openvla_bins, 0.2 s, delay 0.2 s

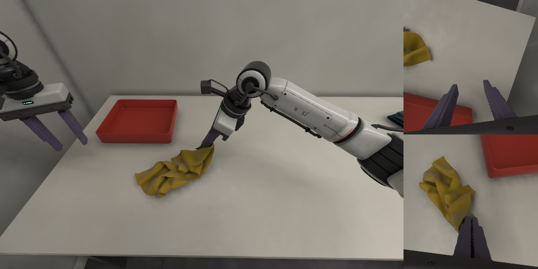R 13 30 525, -37 57 74, 30 -68 67, 2. L -382 23 465, 0 71 71, -93 27 -27, 55. Base. Head 0 45. Camera 1305, 0 -71 -71

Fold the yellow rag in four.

128 128 128 116 145 148 10 141 128 131 128 114 114 103 128 128 128 128 128
